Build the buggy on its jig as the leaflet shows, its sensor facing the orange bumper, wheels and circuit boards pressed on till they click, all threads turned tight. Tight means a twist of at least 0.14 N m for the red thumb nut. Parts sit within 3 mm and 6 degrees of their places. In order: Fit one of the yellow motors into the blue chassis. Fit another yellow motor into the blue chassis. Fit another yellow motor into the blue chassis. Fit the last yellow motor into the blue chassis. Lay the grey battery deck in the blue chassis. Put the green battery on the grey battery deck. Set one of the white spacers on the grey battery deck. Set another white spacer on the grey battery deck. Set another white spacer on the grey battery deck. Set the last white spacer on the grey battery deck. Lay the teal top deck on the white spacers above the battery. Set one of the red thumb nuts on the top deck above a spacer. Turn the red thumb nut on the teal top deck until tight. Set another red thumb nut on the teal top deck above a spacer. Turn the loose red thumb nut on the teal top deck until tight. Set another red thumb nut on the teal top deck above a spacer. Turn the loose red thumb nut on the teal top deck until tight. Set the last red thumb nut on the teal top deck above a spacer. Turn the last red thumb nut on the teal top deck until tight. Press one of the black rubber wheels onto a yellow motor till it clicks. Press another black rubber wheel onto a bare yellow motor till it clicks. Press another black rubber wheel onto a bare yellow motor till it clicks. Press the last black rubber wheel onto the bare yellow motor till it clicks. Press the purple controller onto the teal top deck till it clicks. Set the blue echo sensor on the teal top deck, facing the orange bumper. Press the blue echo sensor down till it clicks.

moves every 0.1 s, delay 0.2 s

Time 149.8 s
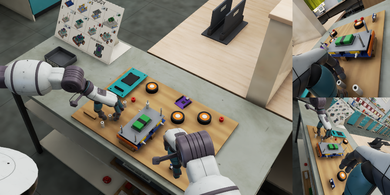C547 R517735396501600500488500599085t521506653i534610655m509611655e546719266 L455782481505600501401505491025t521465653i534419654m509419654e312728479

Lt500496500i500504500
Lt500496500i500505500m500504500
hold
Lt500496500i500505500m500504500
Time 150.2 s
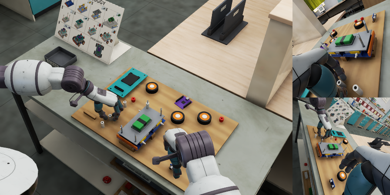C547 R517735396501600500488500599085t521506653i534610655m509611655e546719266 L455782481505600501401505491016t521460653i534424654m509423654e312728479

Lt500496500i500505500m500504500
Lt500496500i500505500m500504500
Lt500501500i500505500m500504500
Li500506500m500504501
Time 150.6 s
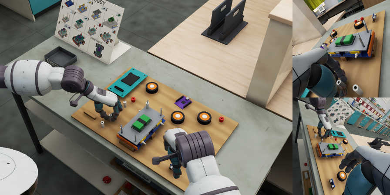C547 R517735396501600500488500599085t521506653i534610655m509611655e546719266 L455782481505600501401505491007t521456653i534429655m509428654e312728479

Lt500498499i499501499m500499500
Lt501493498i499501499m500500499
Lt501489497i499502498m500501498
Lt501489497i499504498m500503498
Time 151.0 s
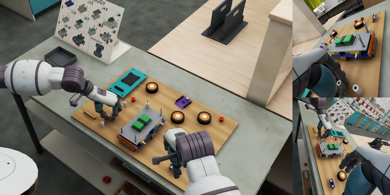C547 R517735396501600500488500599085t521506653i534610655m509611655e546719266 L455782481505600501401505491005t521457653i534433655m509430654e312728479

Lt501491498
Lm500503499
Li499505499
hold
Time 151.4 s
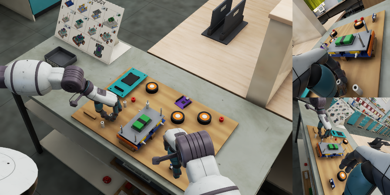C547 R517735396501600500488500599085t521506653i534610655m509611654e546719266 L455782481505600501401505491002t521454653i534432654m509430653e312728479

hold
Lt500495498i499504498m500502499
hold
L500497500
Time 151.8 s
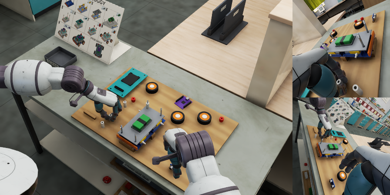C547 R517735396501600500488500599085t521506653i534610655m509611655e546719266 L455782481505600501401505491002t521454653i534432655m509430654e312728479

L500492500i499503499
L500484500
L500477499e502490500
L502472495500498500500e503487500
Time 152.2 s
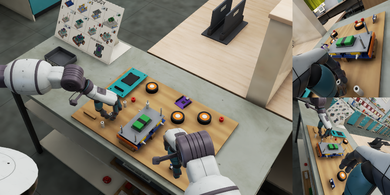C547 R517735396501600500488500599085t521506653i534610655m509611655e546719266 L455779481505600501401505491003t521454653i534432654m509430654e312728479

L506469489500496500500e506486501
L511468479500494500500e511484502
L515469470500492500500e517482503
L520468462500489499500e524476503
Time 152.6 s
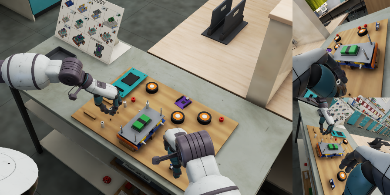C547 R517735396501600500488500599085t521506653i534610655m509611655e546719266 L457767478505600501401505487003t521454653i534432654m509430654e313723480

L521471458500488499500t501493498i499504499e530475503
L520473460500489499500t501492498i499505499m500503499
L517479467500491500500t501491498
L512492477500494500500i499505498
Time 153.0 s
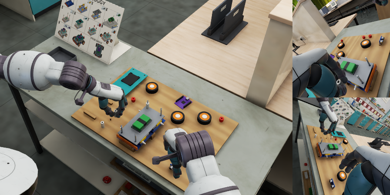C547 R517735396501600500488500599085t521506653i534610655m509611655e546719266 L465755462506600502404506472003t521454652i534432655m509430654e323714481

L507506487500496500500
L502514495
L500515498t501495499i499503499m500502499e500504501
L500510500
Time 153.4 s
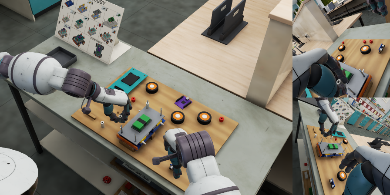C547 R517735396501600500488500599085t521506653i534610655m509611655e546719266 L469753454506600502407506464002t521453653i534432655m509430654e332709482

hold
hold
hold
hold
L501500499
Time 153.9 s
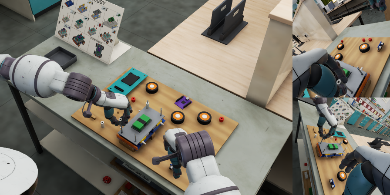C547 R517735396501600500488500599085t521506653i534610655m509611655e546719266 L469756453506600502407506464003t521454653i534431655m509430654e332711482

L502500498500500501500
L502501499
L501503500500500501500
L499504500
L499504500
